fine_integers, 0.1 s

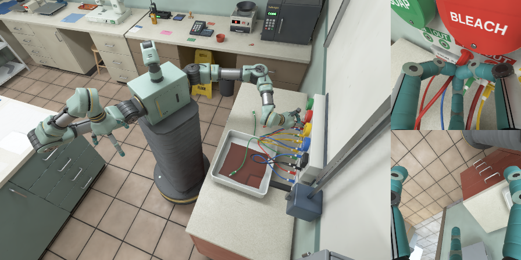R 218 -344 441, 0 0 -100, 57 82 0, 142, tips 0 -82 147, 71 41 147, -71 41 147. L 606 496 210, 34 81 -48, 93 -21 30, 1, tips 0 8 130, 9 -2 135, -8 -1 135. Base. Camera 852 -349 1132, -51 33 -79, 63 77 -8
21763,-34352,44140,9414,29964,41,14210,0,-8182,14668,7072,4082,14673,-7072,4080,14673,60583,49629,21048,-17352,-16604,-13001,104,0,813,13042,871,-175,13469,-846,-129,13501,0,0,0

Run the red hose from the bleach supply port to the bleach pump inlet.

21758,-34370,44139,9413,29961,44,14210,0,-8180,14669,7067,4080,14675,-7068,4078,14675,60567,49570,21107,-17359,-16584,-13014,0,0,411,12742,-647,411,12339,805,475,12243,0,0,0
